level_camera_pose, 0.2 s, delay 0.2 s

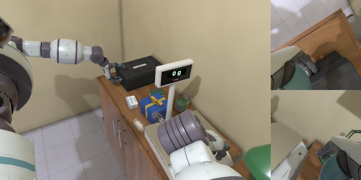R 188 542 328, 0 100 0, 89 0 45, 119, tips 21 -14 152, 30 130 154, 6 130 155. L -110 727 1130, 81 38 45, 33 -92 19, 69, tips 21 -14 153, 30 -103 154, 6 -104 154. Camera 1644, -1 62 79, 100 1 0
R547636332500600500589500545119t500500500i500500500m500500500 L473682533581538545533408519069t500500500i500500500m500500500

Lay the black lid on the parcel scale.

L474682533581537545533407518068m500502501
